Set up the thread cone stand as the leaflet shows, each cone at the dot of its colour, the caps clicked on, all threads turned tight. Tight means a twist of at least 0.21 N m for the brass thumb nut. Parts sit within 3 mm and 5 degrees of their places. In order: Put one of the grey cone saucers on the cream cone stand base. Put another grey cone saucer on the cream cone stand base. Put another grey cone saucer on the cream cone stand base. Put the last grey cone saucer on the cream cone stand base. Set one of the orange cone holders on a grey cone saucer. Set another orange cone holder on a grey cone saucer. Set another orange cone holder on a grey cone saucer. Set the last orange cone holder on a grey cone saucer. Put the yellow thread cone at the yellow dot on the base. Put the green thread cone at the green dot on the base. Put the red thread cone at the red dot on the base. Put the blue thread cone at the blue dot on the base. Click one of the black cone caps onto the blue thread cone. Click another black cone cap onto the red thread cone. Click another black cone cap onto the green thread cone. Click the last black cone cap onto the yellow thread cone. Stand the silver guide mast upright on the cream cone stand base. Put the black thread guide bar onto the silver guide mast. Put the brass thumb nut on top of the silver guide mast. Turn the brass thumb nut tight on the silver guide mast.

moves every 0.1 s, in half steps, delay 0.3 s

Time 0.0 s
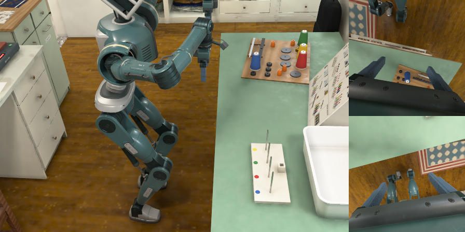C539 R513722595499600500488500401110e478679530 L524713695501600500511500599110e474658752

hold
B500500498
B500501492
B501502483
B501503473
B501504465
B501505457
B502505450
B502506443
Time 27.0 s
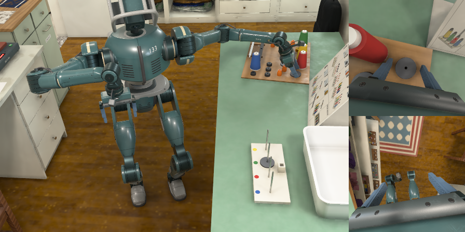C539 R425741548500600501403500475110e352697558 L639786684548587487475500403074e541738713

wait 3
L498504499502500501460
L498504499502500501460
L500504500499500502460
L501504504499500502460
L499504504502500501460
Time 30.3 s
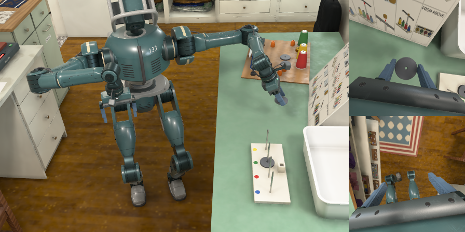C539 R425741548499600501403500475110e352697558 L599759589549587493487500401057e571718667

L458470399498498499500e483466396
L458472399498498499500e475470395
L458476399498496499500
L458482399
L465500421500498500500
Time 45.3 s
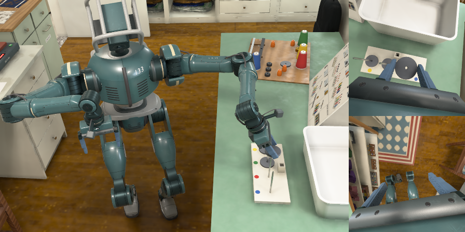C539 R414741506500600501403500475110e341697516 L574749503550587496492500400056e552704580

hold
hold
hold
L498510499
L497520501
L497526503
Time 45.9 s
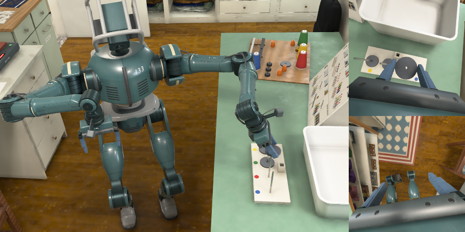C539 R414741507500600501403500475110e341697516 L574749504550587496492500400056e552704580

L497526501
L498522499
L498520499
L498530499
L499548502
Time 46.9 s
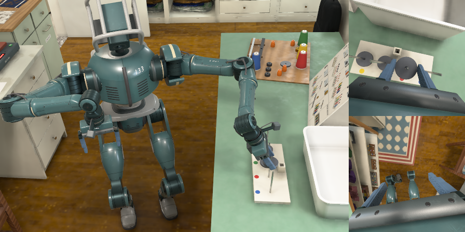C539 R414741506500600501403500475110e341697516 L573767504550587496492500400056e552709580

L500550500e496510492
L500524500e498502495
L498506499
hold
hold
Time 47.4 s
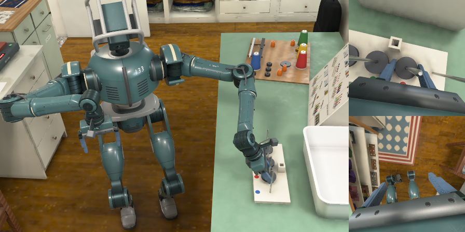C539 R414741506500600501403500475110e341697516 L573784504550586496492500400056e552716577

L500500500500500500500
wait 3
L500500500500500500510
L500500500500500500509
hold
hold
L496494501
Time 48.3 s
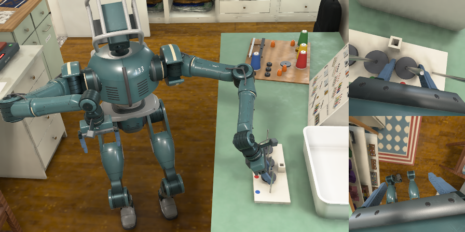C539 R414741506500600501403500475110e341697516 L573784504550586496492499400063e552716577

L487476502502500501500
L480448501
L487418502
L497398503
L501388504
L505396517500498500500
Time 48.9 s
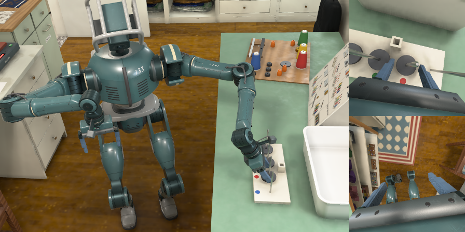C539 R414741506500600501403500475110e341697516 L571779504550587496492500400065e552714578

L515410542501494498500
L523436570501492496500e518480560
L530472594502488494500
L532498605504486495500
L533512608504486495500
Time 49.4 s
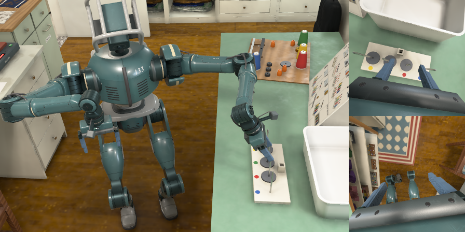C539 R414741506500600501403500475110e341697516 L571753508550586497494500400065e554706584

L533514608501488496500
L532516610501488496500
L531514607502486494500
L533514608504486495500
L534514606504486495500
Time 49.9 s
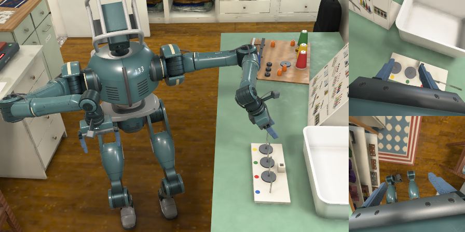C539 R414741506500600501403500475110e341697516 L579751535554584504505502400065e559710607

L532514605502486494500
L531514607502486494500
L533514608502488494500e468552586
L533514608502488494500
L531516607501486496500e459534577
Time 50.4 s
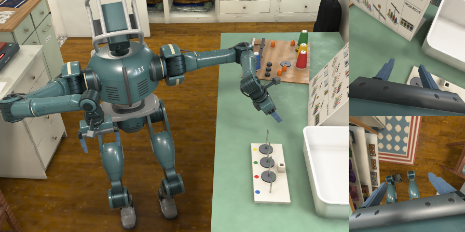C539 R414741506500600501403500475110e341697516 L588755563557581512517503401065e558721631

L531516607503486497500e457504578
L531516607504486495500e454482579
L533514608502486494500
L531512607502488494500
L532514610502488494500
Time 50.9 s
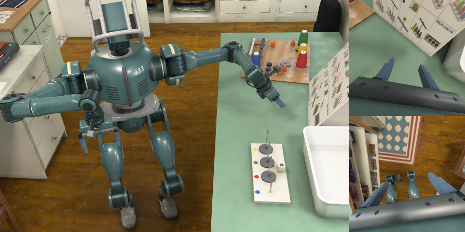C539 R414741506500600501403500475110e341697516 L596758592558579520529503404065e548730652

L533516608502486494500e447508551
L533514608502486494500e451510542
L532514605502488494500e452508538
L531514607502488494500e457508531
L531514607502486494500
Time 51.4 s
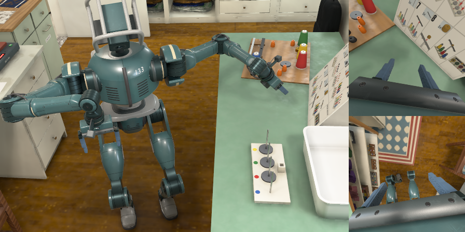C539 R414741506500600501403500475110e341697516 L605762621559575529540504408065e534729669

L531514607502486494500
L533514608502486494500
L531514607502488494500e476510513
L531514607502488494500
L531514607502486494500
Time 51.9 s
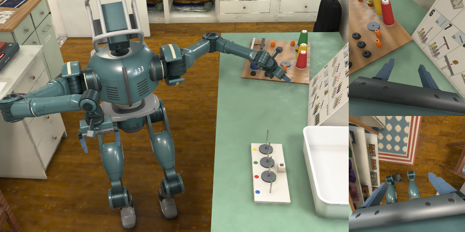C539 R414741506500600501403500475110e341697516 L613766650559572537551503414065e524730677

L532514605502486494500
L531516607502486494500
L531514607502488494500e507484498
L534512606502488494500
L533512608502488494500
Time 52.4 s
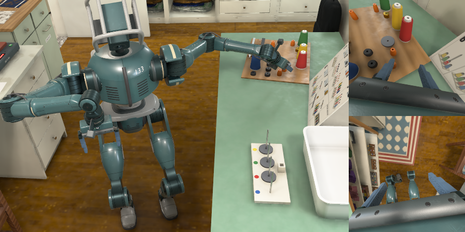C539 R414741506500600501403500475110e341697516 L621769678557568546561502421065e520731679

L530516594502488494500
L520522563501492496500
L513522535501496498500
L506514513
hold
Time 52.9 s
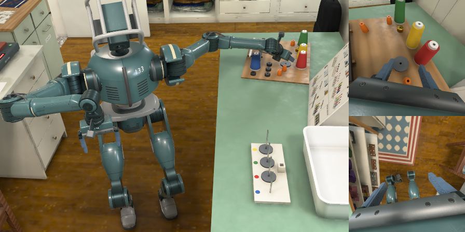C539 R414741506500600501403500475110e341697516 L628773706554565553570500428065e524730677

hold
hold
hold
L499520502500498500510
L497540503
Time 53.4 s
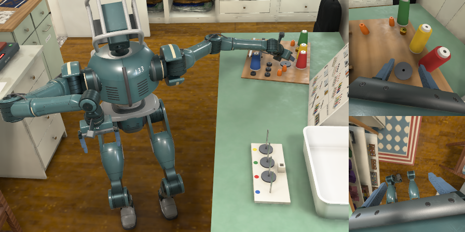C539 R414741506500600501403500475110e341697516 L630776711554565554571500430065e527731675

L497550503
L497544503e504506495
L499526502e506498496
Le503496499
hold
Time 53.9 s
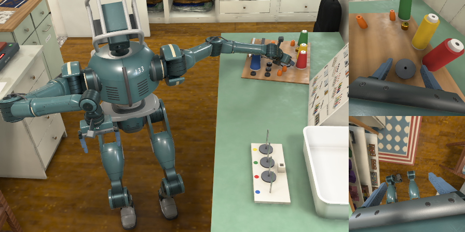C539 R414741506500600501403500475110e341697516 L629784711553565555572500430075e527734674

hold
L499506502499500502460
L499506502499500502460
L497506501499498502460
L497506501501498503460
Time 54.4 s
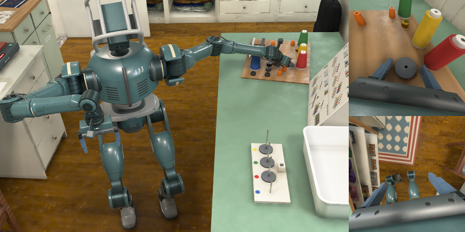C539 R414741506500600501403500475110e341697516 L630786711554564555571499430075e528734673

L500506500501500503460
L499506502499500502490
L499502502499500502490
L499484497499500502490
L495460490
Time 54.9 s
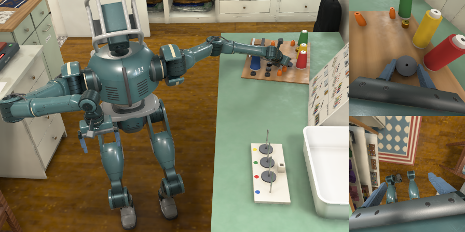C539 R414741506500600501403500475110e341697516 L630786711554564555572500430055e528734673

L488438468500502500500
L483434443500504500500
L479452418500508500500
L475474399500512500500
L471486393500512500500e485468512
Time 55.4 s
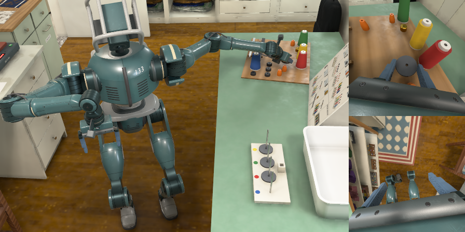C539 R414741506500600501403500475110e341697516 L628776707554564554571500430055e526729676

L470488391499512502500
L470488391499512502500
L472488392500512500500
L472488392500512500500
L472486390500514500500
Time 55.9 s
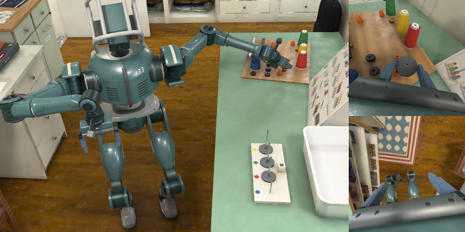C539 R414741506500600501403500475110e341698516 L621770680559564549563500423055e520721680

L472486392497514501500e521498489
L473488392499512502500e524504486
L473488392500512500500e533502480
L473488392500512500500e537502475
L472486392500512500500e540502472
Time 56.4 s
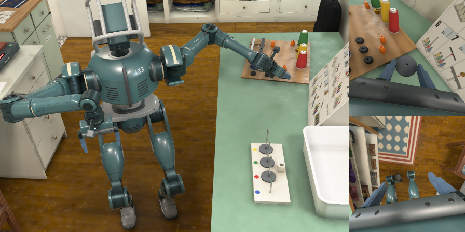C539 R414741506500600501403500475110e341698516 L614766651564565541554500416055e523719678

L472486392500512500500
L472486392500514500500
L472486392500514500500
L472486392500512500500
L473486394500512500500e552504438
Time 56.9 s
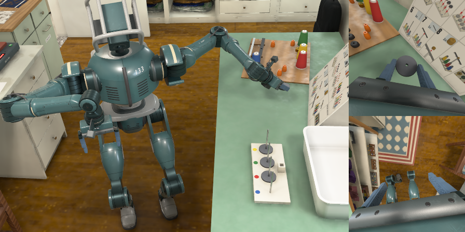C539 R414741506499600501403500475110e341697516 L607763623569564534544500410055e533720671

L473486394500512500500e550506433
L472486392500512500500e549506424
L472486392500512500500e547504419
L473488394500512500500
L472486392500514500500
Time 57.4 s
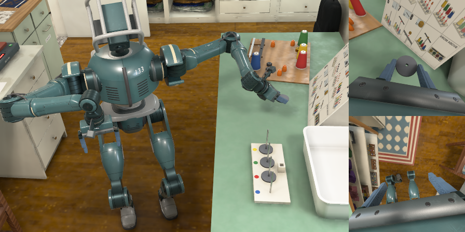C539 R414741506500600501403500475110e341698516 L599759594572564526534500406055e547720656

L473486392500514500500
L472486392500514500500
L472486392500512500500
L472486392498512499500
Re500500500 L472486392498512499500e505490404
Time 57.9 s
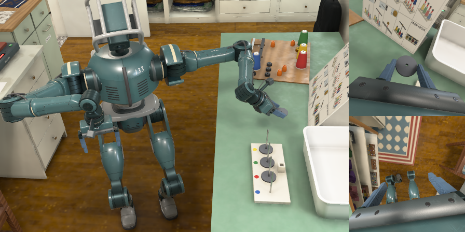C539 R414741506500600501403500475110e341697516 L592755565574564517523500403055e557719633

L472486392500514500500e499488404
L472484392500514500500e493488408
L472486392500514500500e487490408
L472486392498512499500
L470486391499512497500
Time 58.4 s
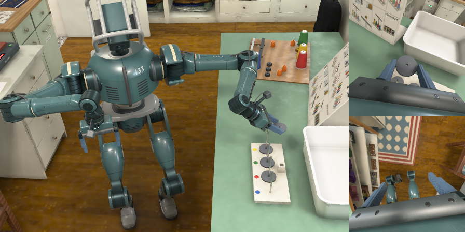C539 R414741506500600501403500475110e341697516 L584752537576565509512500401055e560718607

L471486393501514498500
L470484389500514500500
L472486392498514499500
L471492393498514499500
L473502400498512499500
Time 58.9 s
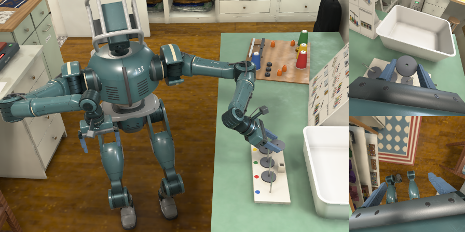C539 R414741506499600501403500475110e341697516 L577748508577564501500501400055e554715582

L482522434
L492538469
L502532494500502500500
hold
hold
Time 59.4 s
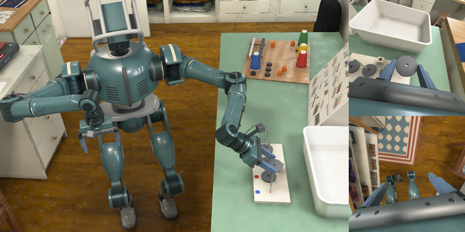C539 R414741506500600501403500475110e341697516 L570750485576564494492500400055e542715563

hold
L497506503
L492510504
L495514502
L497518501
L500532500e501506498
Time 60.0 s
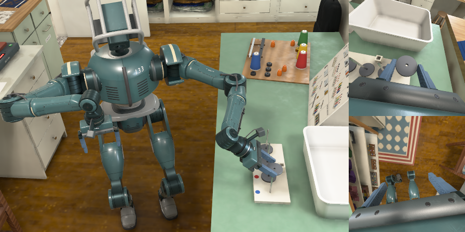C539 R414741506500600501403500475110e341697516 L570753485576564493491500400055e542717562

L500548500
L499568502
L499582502
L497588501
L497586501
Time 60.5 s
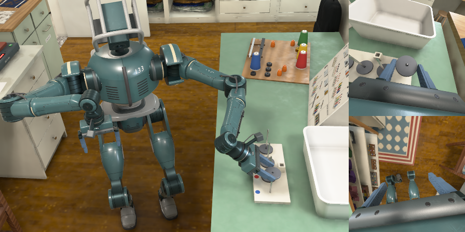C539 R414741506500600501403500475110e341697516 L570760485576564493491500400055e542719562

L497570501
L497552501
L497526501
hold
L497502501
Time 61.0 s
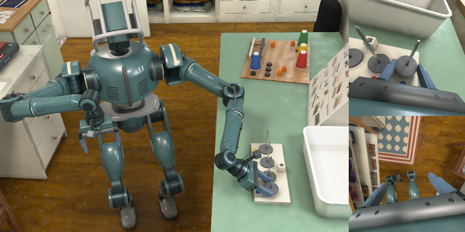C539 R414741506500600501403500475110e341697516 L570781485577564493491500400055e540729561

hold
L497502501501500503510
L497502501501500503509
hold
hold
L500498500
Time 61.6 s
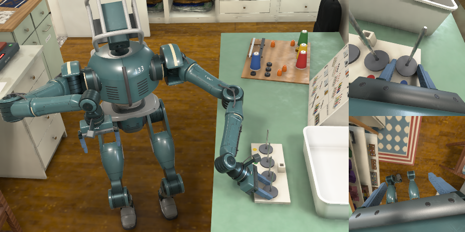C539 R414741506500600501403500475110e341697516 L570784485576564493491500400059e540730561

L490482503
L483458505
L488424510
L499402515
L506390519500498500500
L509392527
